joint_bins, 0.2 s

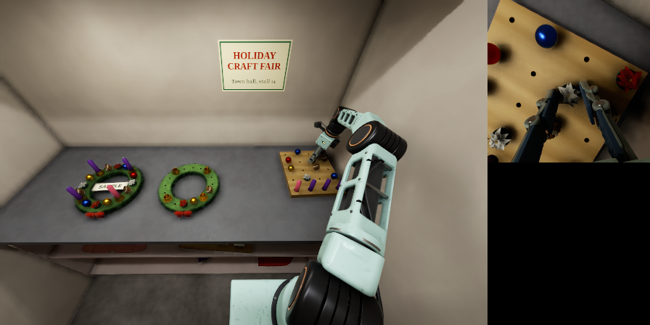R joints 34 72 25 46 -16 62 -64, 685 -244 55, 13 13 -98, 71 -71 0, 37. Torso joints 388. Base. Camera 1 135 726, 70 0 -72, -1 -100 0

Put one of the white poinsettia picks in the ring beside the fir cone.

128 124 128 130 129 130 128 55 128 128 128 128
